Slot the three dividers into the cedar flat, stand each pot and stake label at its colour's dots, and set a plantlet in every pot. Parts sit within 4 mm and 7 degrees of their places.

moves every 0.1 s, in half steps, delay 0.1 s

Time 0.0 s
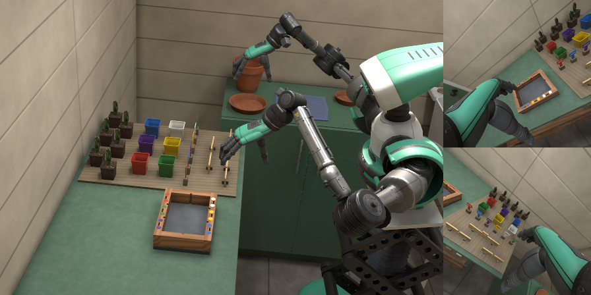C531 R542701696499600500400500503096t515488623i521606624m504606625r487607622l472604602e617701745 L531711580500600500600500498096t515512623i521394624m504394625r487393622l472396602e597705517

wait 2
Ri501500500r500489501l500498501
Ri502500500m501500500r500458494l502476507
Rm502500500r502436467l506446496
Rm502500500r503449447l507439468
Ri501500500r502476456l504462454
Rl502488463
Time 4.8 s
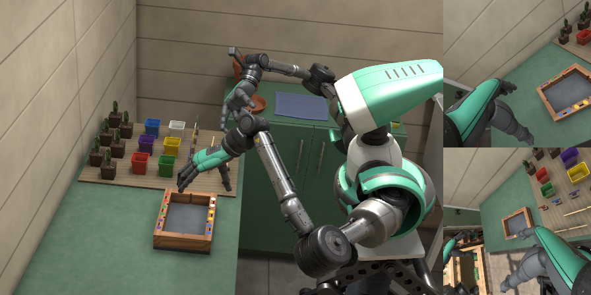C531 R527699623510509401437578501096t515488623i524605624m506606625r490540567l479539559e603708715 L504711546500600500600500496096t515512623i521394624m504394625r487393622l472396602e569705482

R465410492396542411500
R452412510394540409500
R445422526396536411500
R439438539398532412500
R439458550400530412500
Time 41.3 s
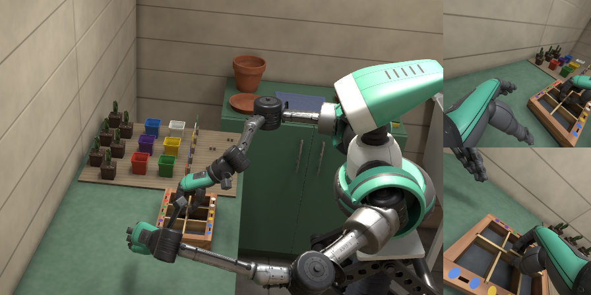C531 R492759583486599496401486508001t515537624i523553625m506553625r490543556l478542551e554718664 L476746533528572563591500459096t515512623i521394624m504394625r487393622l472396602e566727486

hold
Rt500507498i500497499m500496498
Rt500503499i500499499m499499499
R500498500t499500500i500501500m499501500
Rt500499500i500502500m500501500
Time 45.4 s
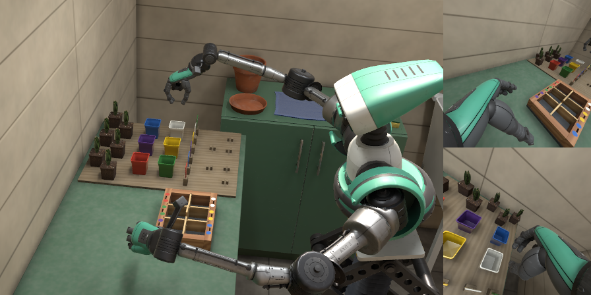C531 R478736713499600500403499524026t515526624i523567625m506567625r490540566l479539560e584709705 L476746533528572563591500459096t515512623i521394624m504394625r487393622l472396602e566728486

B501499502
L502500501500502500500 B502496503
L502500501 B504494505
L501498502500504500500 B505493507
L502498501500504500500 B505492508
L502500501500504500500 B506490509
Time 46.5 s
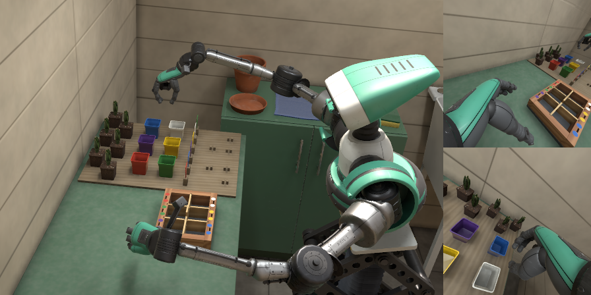C531 R466736712499600500402499519026t515526624i523567625m506567625r490540566l479539560e572709711 L476746533529572563591500459096t515512623i521394624m504394625r487393622l472396602e565728492

L506498502500504500500 B508486513
L506496500500504500500 B509487512
R500498500 L504500501500506500500 B508488512
L502500501 B507488511
L504500499500504500500 B506489510
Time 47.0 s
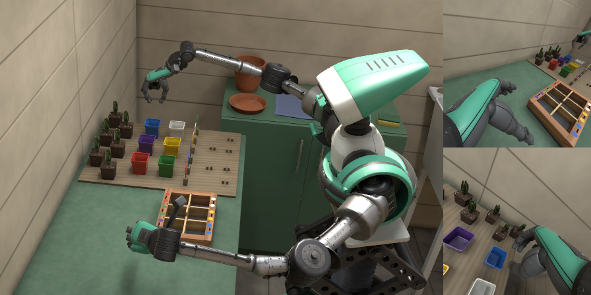C531 R457736712499600500401499514026t515526624i523567625m506567625r490540566l479539560e563709715 L476746533529572563591500459096t515512623i521394624m504394625r487393622l472396602e565727497

L506498500500504500500 B506491509
B505492507
L501500498500502500500 B504493505
B503496504
L501498502 B502498503
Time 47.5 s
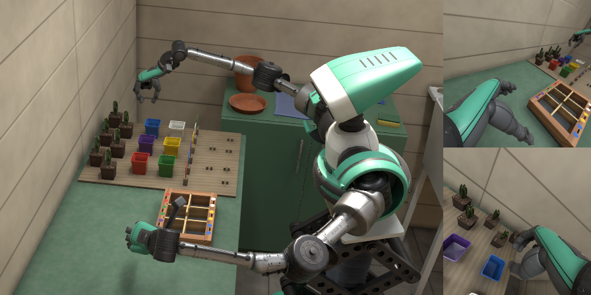C531 R450736711499600500401499511026t515526624i523567625m506567625r490540566l479539560e556709718 L475746533529572563591500459096t515512623i521394624m504394625r487393622l472396602e564727500

hold
L502500499
hold
hold
hold
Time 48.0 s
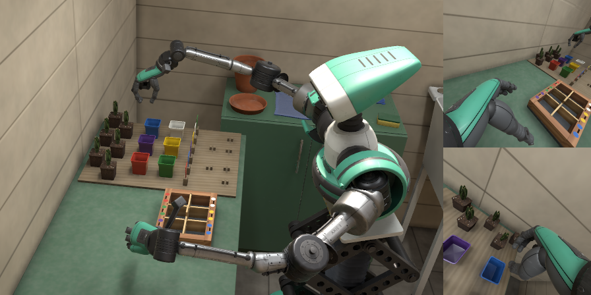C531 R449736711499600500401499511026t515526624i523567625m506567625r490540566l479539560e555709718 L475746533529572563591500459096t515512623i521394624m504394625r487393622l472396602e564727501

R500530500
R500562500
R500574500
R500564500
R501538498
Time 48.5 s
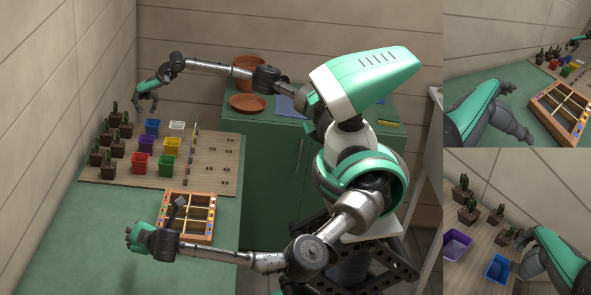C531 R449748711499600500401499511026t515526624i523567625m506567625r490540566l479539560e556713719 L475746533529572563591500459096t515512623i521394624m504394625r487393622l472396602e564727501

R501512498
hold
R502500501
R502502501t500502501i500497500m500497500
R501510498t500504501i500495500m500495500
R501520496500498500500t500504500m500495500
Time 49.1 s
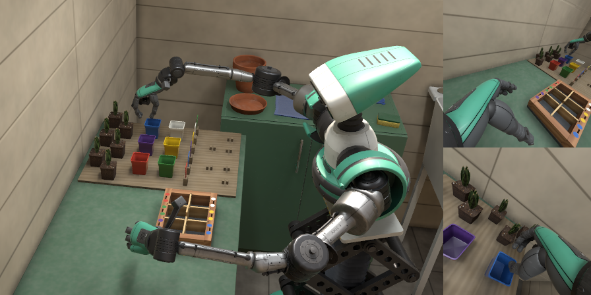C531 R449751711499600500401499511025t515526624i523567625m506567625r490540566l479539560e557715719 L475746533529572563591500459096t515512623i521394624m504394625r487393622l472396602e564727501

R501526496t500506500i500495500m500495500
R500526500t500506500i500495500m500495500
R500520500i500495500m500495500
R500514500t500505500i500495500m500495500
R500506500t500506500i500494500m500495500
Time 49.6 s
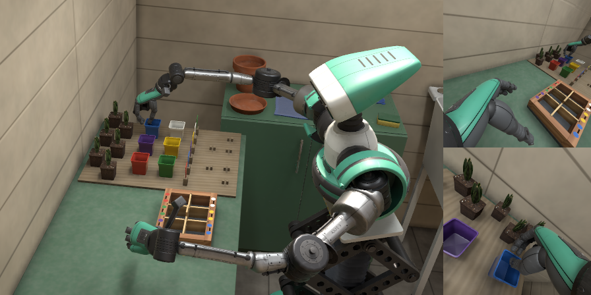C531 R449758710499600500401499510009t515534625i523559626m506559625r490540566l479539560e557717720 L475746533529572563591500459096t515512623i521394624m504394625r487393622l472396602e564727501

Rt500506500i500494500m500495500
Rt500506500i500495500m500495500
Rt500503499i500498499m500499499
Rt501508497i499497498m500497498r500500498l500500498
R501496498t501512495i499495497m500496497r500500497l501500497
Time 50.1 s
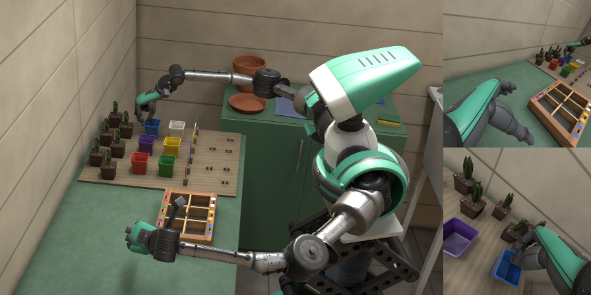C531 R449758710499600500401499510000t515538626i524553626m506554626r490540566l479539560e557717720 L475746533529572563591500459096t515512623i521394624m504394625r487393622l472396602e564727501

R501472496m500495497
R505446489t501512496i499493498m499494497r500500497l501501497
R514432462r500500497e501474502
R522432435l501501498
R527442416r500500497l500500498
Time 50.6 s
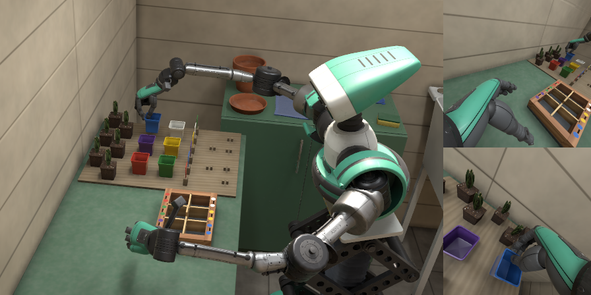C531 R450749707499600500401499510000t515540624i524553626m506554625r490540562l479540555e557714720 L475746533529572563591500459096t515512623i521394624m504394625r487393622l472396602e564727501

R530456407
R531468403r500501497l500500498
R531474401499500498500
R531480401e482486483
R532484399501498498500t502513496r499501498l500501499
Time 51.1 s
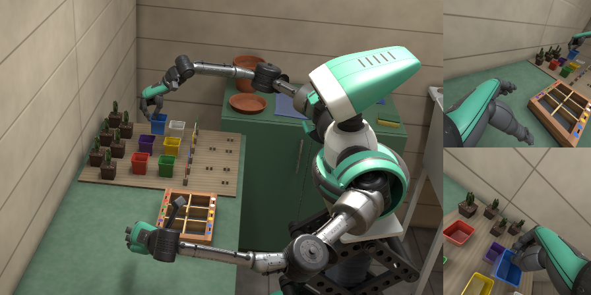C531 R458738682499600500401499510000t515540625i524552626m506554625r490541558l479540553e556711718 L475746533529572563591500459096t515512623i521394624m504394625r487393622l472396602e564727501

R534486399
R534490397
R532492397r500501499l500501499
R532494399e467488460
R534494399e465486453
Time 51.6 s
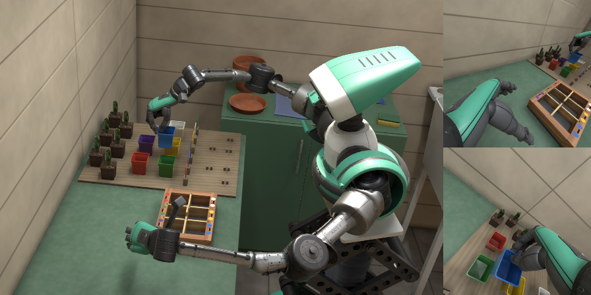C531 R466735654499600501400499510000t515540625i524553626m506554625r490542556l478541551e549709711 L475746533529572563591500459096t515512623i521394624m504394625r487393622l472396602e564727501

R534496399499500498500e466488449
R532498397499498498500e466490443
R532500399e467490439
R534502399
R534502399
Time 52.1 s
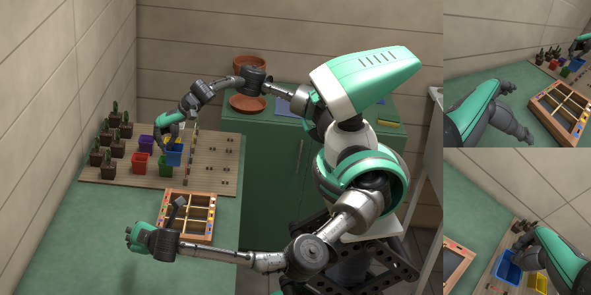C531 R474734627501600500400501509000t515540625i524553626m506554625r490542556l478542551e540706697 L475746533529572563591500459096t515512623i521394624m504394625r487393622l472396602e564727501

R532504399
R534506397e477490419
R534508397e481490416
R534508399e486494415
R531512401500498500500e491496412
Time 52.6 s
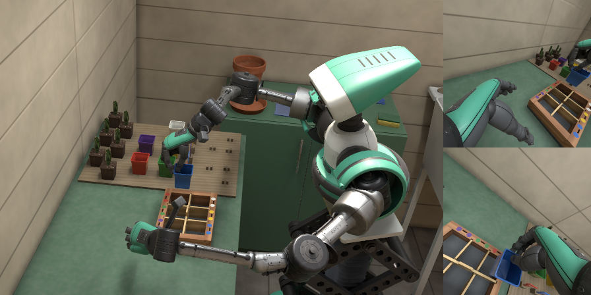C531 R483736599501600500400501509000t515540625i524553626m506554625r490542556l478542551e533704677 L475746533529572563591500459096t515512623i521394624m504394625r487393622l472396602e564727501

R531514401i498493497r500501500e496498408
R531516401e502500407
R532524405e507506413
R525534430
R515538461
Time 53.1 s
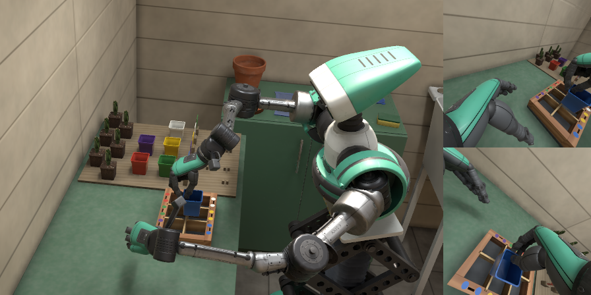C531 R491740572502600501400502508000t515540625i524552625m506554625r490543556l478542551e532704653 L475746533529572563591500459096t515512623i521394624m504394625r487393622l472396602e564727501

R504524485
R501508496
hold
hold
hold
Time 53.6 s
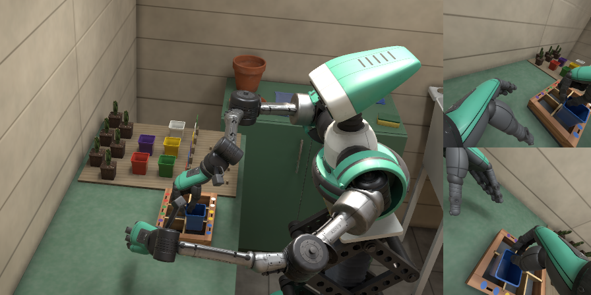C531 R493746567502600500400501508000t515540625i524552625m506554625r490543556l478542551e533707648 L475746533529572563591500459096t515512623i521394624m504394625r487393622l472396602e564727501

hold
R499498502
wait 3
R504506501499502496500
R504516499500506494500
R504532499499506496500
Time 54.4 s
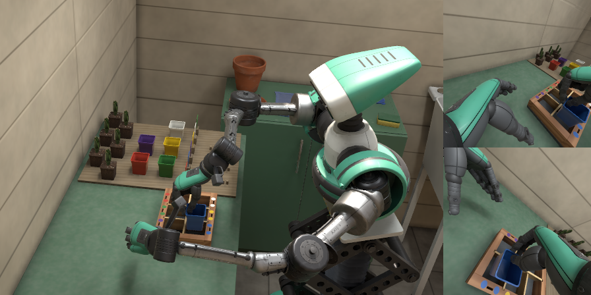C531 R493747567503600500400503509000t515540625i524552625m506554625r490543556l478542551e533707649 L475746533529572563591500459096t515512623i521394624m504394625r487393622l472396602e564727501

R502546501499506498500
R502546501500504500500
R499538502500504500500
R502522501
hold
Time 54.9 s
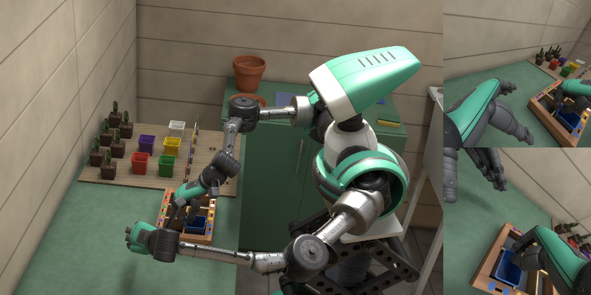C531 R493758567505600499401505514000t515540625i524552625m506554625r490543556l478542551e532713648 L475746533529572563591500459096t515512623i521394624m504394625r487393622l472396602e564727501

hold
R500500500
Rt502510497i498495498m500496499
Rt501503499i499498499m500499499
R500498500t500499500i500501500m500501500
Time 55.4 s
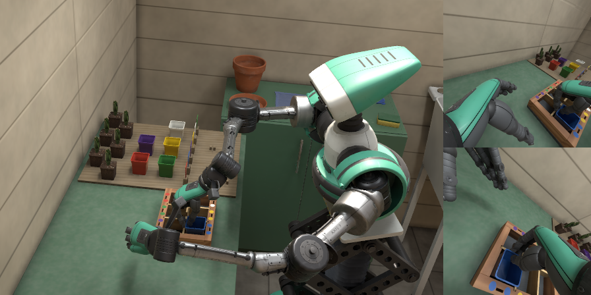C531 R493758567505600499401505514000t515540625i524553625m506554626r490543556l478542551e532713648 L475746533529572563591500459096t515512623i521394624m504394625r487393622l472396602e564727501

Rt500499500m500501500
Rt500498500i500502500m500502500
Rt500498500i500502500m500503500
Rt500494500i500506500m500506500r500499501l500499501
Rt500490500i500511500m500511500r500500503
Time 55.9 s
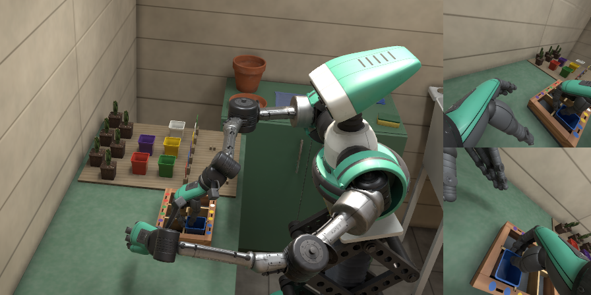C531 R493757567505600499401505514004t515536625i524555625m506557625r490543556l478542551e532713648 L475746533529572563591500459096t515512623i521394624m504394625r487393622l472396602e564727501

R501494502t500490499i500511500r500499504l501498505
R501474504r500497504l501499504e499482504
R498456514499500502500r500498506l501498504e498472514
R495456548501500504500m501501500l501498503
R492464583501498504500l500499503
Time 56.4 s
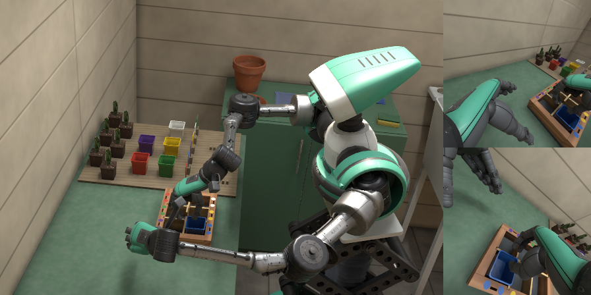C531 R493751569504600499401504514026t515526624i524567625m506567625r490540563l479539556e532710649 L475746533529572563591500459096t515512623i521394624m504394625r487393622l472396602e564727501

R489476603501498504500r500500502l500500502
R487482608501500504500e500496606
R487488608501500504500r500500501l500501501e508494606
R487490608501500504500t500501500e516498602
R489492609503498505500e524502602
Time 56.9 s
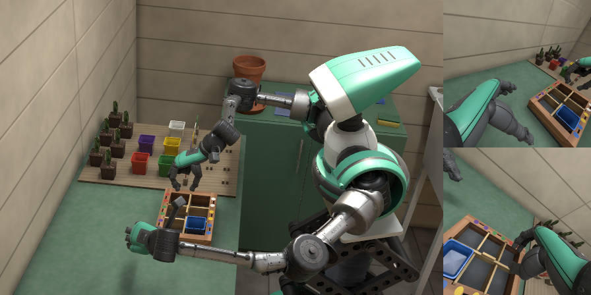C531 R490746597498600499401498513026t515526624i524567625m507568625r490540566l479539559e532708675 L475746533529572563591500459096t515512623i521394624m504394625r487393622l472396602e564727501

R489494609503498505500e531504600
R488496611500500506500e540504598
R487498608500500506500e547506594
R487498608501500504500e553504587
R489498609501498504500
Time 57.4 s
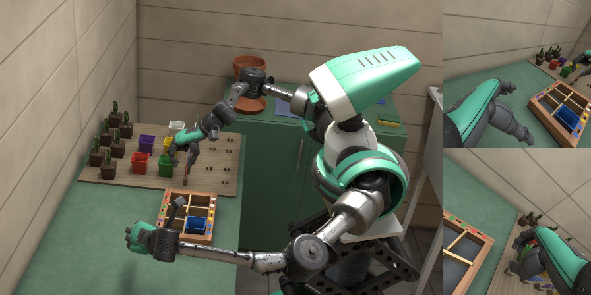C531 R487745626492600500401492512026t515527624i524567625m507568625r490540566l478539559e542709701 L475745533529572563591500459096t515512623i521394624m504394625r487393622l472396602e564727501

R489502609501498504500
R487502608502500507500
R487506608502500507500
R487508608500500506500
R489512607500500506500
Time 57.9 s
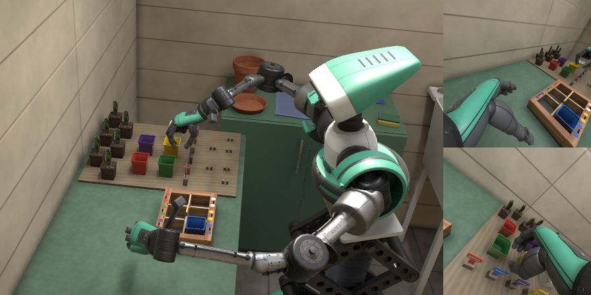C531 R483746659486599501402486511026t515527624i524567625m507568625r490540566l478539559e564712725 L475746533529572563591500459096t515512623i521394624m504394625r487393622l472396602e564727501

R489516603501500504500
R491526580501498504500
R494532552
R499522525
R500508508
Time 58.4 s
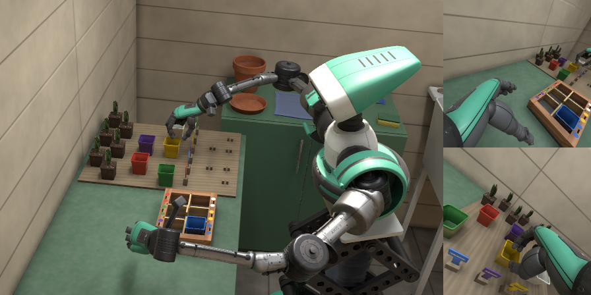C531 R481752677483599502402483510026t515527624i524567625m507568625r490540566l478539559e576714731 L475746533529572563591500459096t515512623i521394624m504394625r487393622l472396602e564727501

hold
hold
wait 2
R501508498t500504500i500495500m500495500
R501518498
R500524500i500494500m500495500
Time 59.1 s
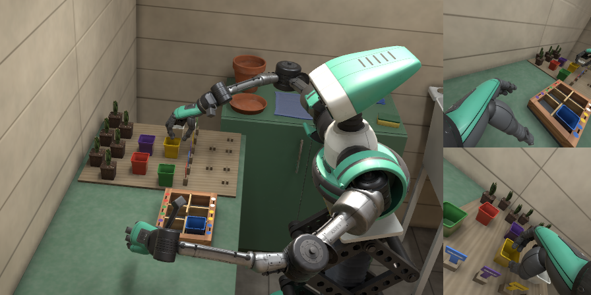C531 R481753677483598502402483510024t515527624i524566626m507567625r490540566l478539559e577714731 L475746533529572563591500459096t515512623i521394624m504394625r487393622l472396602e564727501

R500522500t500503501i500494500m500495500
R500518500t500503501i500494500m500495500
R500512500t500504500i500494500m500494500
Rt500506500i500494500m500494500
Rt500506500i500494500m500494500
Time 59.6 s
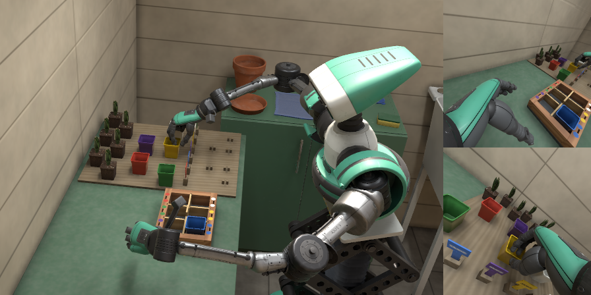C531 R481758677483598502402483510008t515533625i524556626m507557626r490540566l478539559e577715731 L475746533529572563591500459096t515512623i521394624m504394625r487393622l472396602e564727501

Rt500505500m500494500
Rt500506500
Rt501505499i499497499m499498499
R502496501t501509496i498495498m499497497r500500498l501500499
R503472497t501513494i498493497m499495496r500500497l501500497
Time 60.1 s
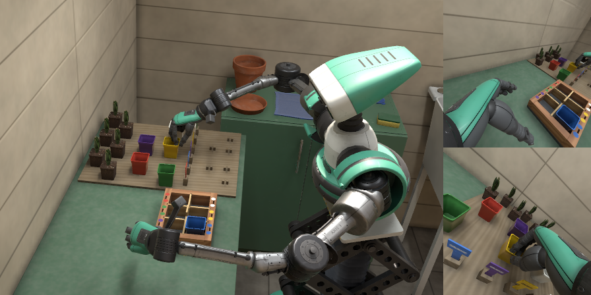C531 R481758677483598502402483510000t515537626i524552626m507553626r490540566l478539559e577715731 L475746533529572563591500459096t515512623i521394624m504394625r487393622l472396602e564727501

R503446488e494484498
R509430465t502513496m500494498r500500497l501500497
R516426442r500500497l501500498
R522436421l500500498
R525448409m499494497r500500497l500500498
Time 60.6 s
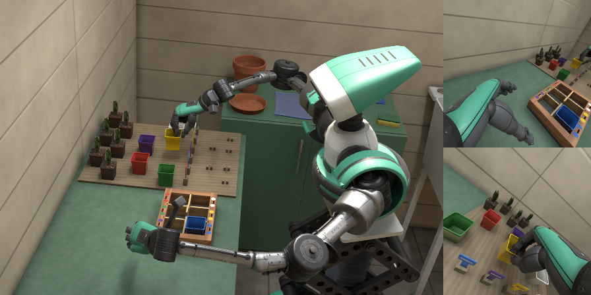C531 R483745670483598502402483510000t515538624i524551625m507552626r490540562l479539556e573712730 L475746533529572563591500459096t515512623i521394624m504394625r487393622l472396602e564727501

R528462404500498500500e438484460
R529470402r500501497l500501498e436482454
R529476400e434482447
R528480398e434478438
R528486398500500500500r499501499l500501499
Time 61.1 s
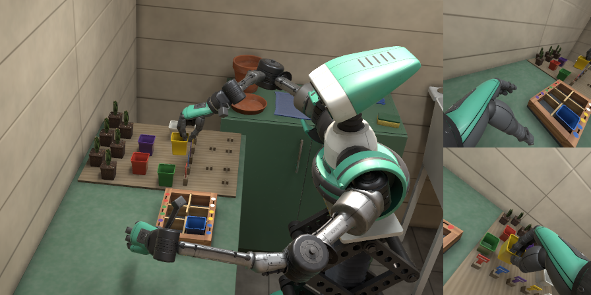C531 R490735644482598501402482509000t515538624i524551625m506552626r490541558l479540553e556708719 L475746533529572563591500459096t515512623i521394624m504394625r487393622l472396602e564727501

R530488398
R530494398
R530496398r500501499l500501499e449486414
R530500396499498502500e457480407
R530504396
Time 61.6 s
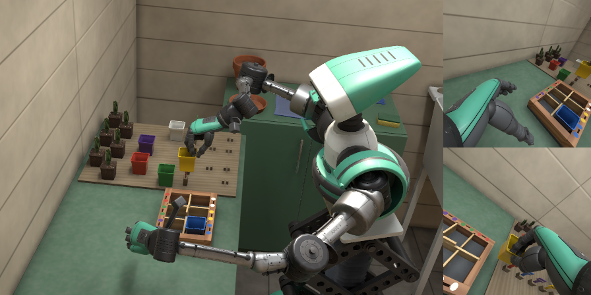C531 R497732617483598501402483509000t515538624i524551625m506552626r490542557l478541552e540704698 L475746533529572563591500459096t515512623i521394624m504394625r487393622l472396602e564727501

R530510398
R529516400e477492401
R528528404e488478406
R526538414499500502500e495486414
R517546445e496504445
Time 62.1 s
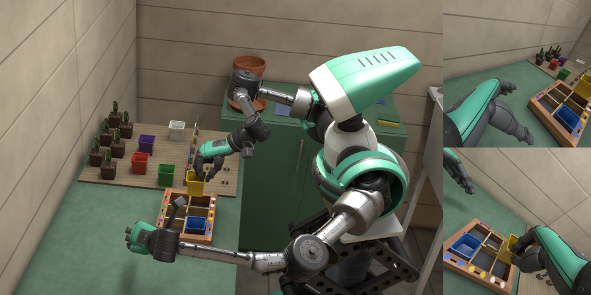C531 R505736589482598501402482509000t515538624i524551625m506552626r490542556l478542551e533700671 L475746533529572563591500459096t515512623i521394624m504394625r487393622l472396602e564727501

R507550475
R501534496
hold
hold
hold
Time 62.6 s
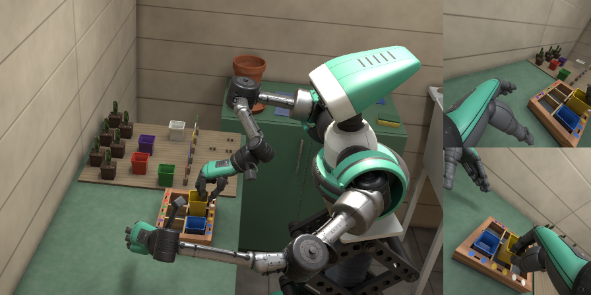C531 R507746581482598501402482509000t515538624i524551625m506552626r490542556l478542551e532702664 L475746533529572563591500459096t515512623i521394624m504394625r487393622l472396602e564727501

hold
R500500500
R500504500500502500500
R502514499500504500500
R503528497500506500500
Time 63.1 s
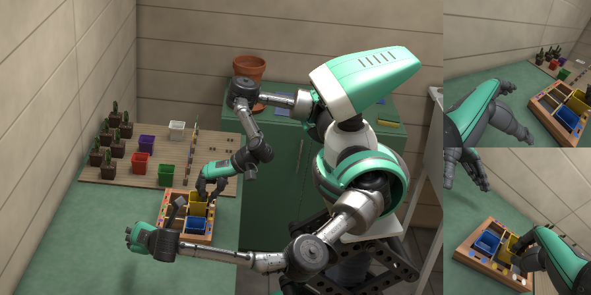C531 R507746581482598501402482510000t515538624i524551625m506552626r490542556l478542551e532702663 L475746533529572563591500459096t515512623i521394624m504394625r487393622l472396602e564727501

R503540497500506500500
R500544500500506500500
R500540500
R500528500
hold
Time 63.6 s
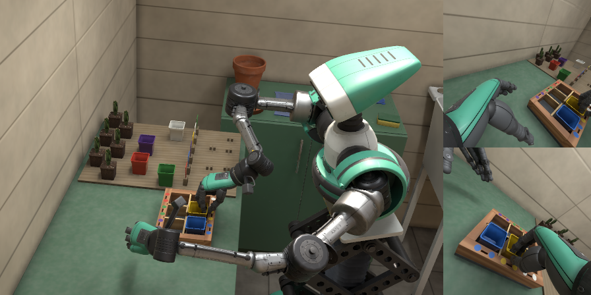C531 R507757581482598502403482514000t515538624i524551625m506552626r490542556l478542551e531707661 L475746533529572563591500459096t515512623i521394624m504394625r487393622l472396602e564727501

hold
hold
R500500500500502500500t501509497i499496498m500495497r500501500
R500498500t500503499i499498499m500498499
R500498500500500500500t500499500i500501500m500501500r500499500
Rt500499500i500501500r500499500
